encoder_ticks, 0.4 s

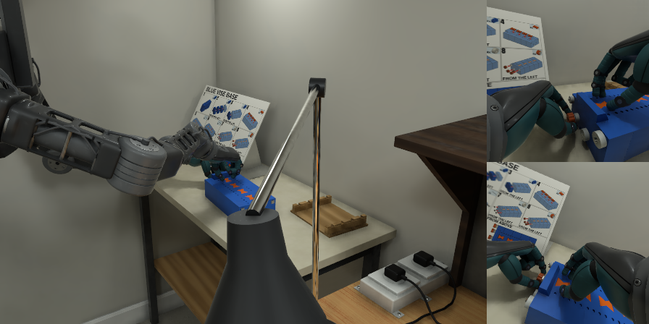R joints 64 20 -85 85 25 -49 77, 627 62 78, 16 28 -95, 96 17 21, 19, tips 15 30 124, 24 64 125, 6 64 125, -10 40 66. L joints 11 14 -15 91 30 -35 28, 634 131 26, 32 -58 -75, -95 -18 -26, 9, tips 16 -31 124, 16 -64 126, 7 -45 62, -10 -43 56. Torso joints 427. Base. Camera 271 -1178 595, 29 89 -34, 95 -31 0
2781,2273,1077,3012,2327,1492,2927,19,15,30,124,24,64,125,6,64,125,-10,40,66,2173,2207,1879,3084,2387,1647,2365,9,16,-31,124,16,-64,126,7,-45,62,-10,-43,56,427,0,0,2048

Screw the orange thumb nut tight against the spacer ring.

2768,2273,1071,3007,2311,1498,2935,33,9,16,126,24,65,125,6,65,125,-10,40,65,2164,2226,1886,3104,2405,1642,2362,14,16,-26,124,16,-67,126,7,-44,67,-10,-41,61,426,0,0,2048
